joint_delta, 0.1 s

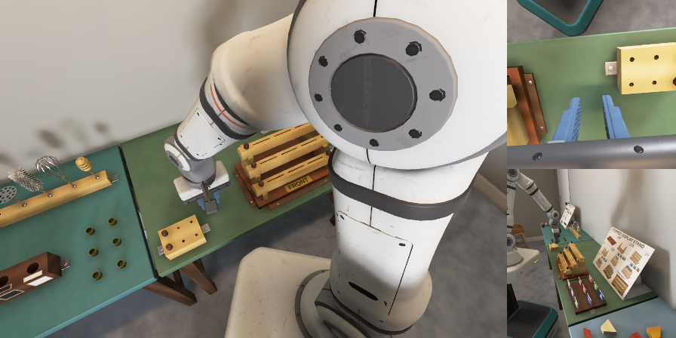R joints -60 12 132 -1 36 23, 244 321 107, 1 -1 -100, -61 79 -1, 26. Torso joints 435. Camera -7 162 673, 54 10 -83, 18 -98 0

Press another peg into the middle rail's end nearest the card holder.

R427531460508508567500
